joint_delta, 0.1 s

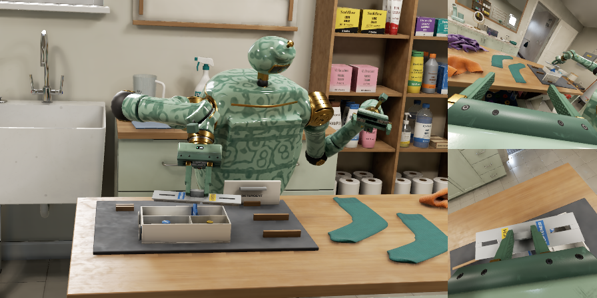R joints 135 65 -112 98 -137 85 37, 644 -447 139, 58 -28 -77, -44 -90 0, 35. L joints -21 20 87 142 -72 91 -55, 283 366 179, 79 -61 -7, -59 -78 19, 110. Torso joints 178. Base. Camera 2038 -1064 652, -87 43 -26, 43 90 5

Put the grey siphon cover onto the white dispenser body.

R472553513487557407400490 B500500500
